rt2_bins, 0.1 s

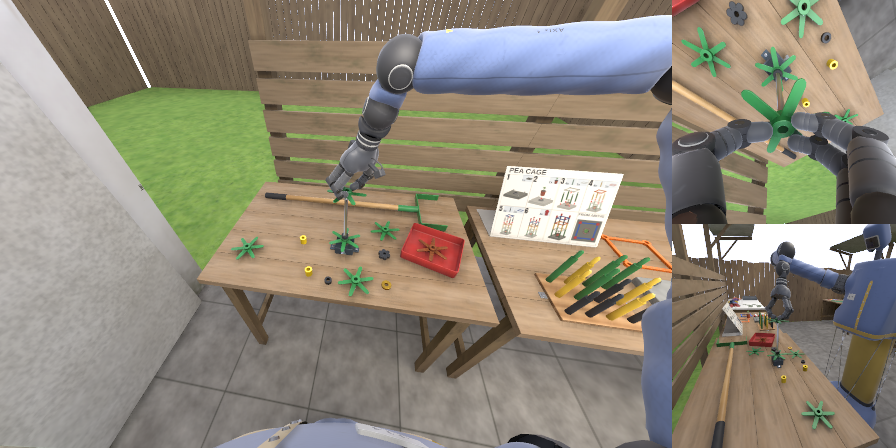R 721 -21 277, 19 26 -95, -60 80 10, 19, tips 0 -25 158, 15 18 160, -15 16 161. Base. Head 1 43. Camera 140 -3 683, 73 2 -69, 2 -100 0

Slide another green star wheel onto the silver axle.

0 128 128 126 128 128 128 248 128 128 128 128 128 128 128 128 128 128 128 128 128 128
